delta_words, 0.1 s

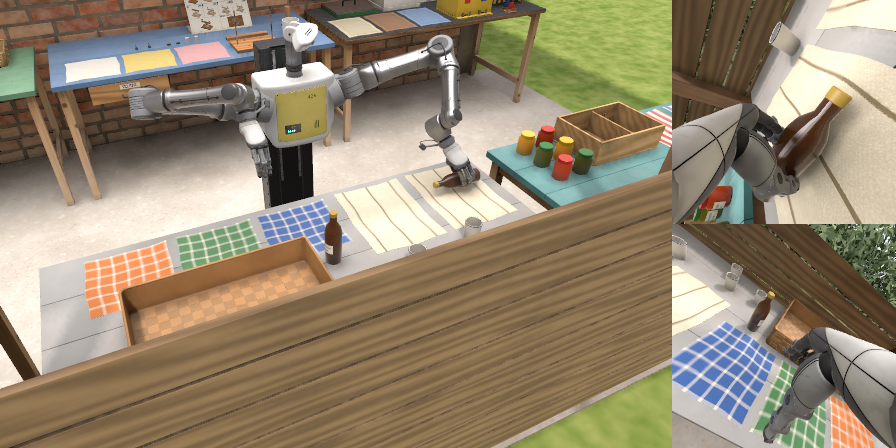R -251 945 1515, 0 100 0, 42 0 -91, 104, tips 9 -10 133, 25 112 135, 7 113 135, -11 113 131. L 498 1147 1733, 36 92 17, -43 0 90, 52, tips 13 -15 134, 25 -83 135, 7 -84 135, -11 -82 131. Base. Camera 1188, 0 62 78, 100 0 0

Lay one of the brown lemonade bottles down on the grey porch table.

R right 0 L down 1 close 15t502463491i498521495m500512497r500504499 B500500500
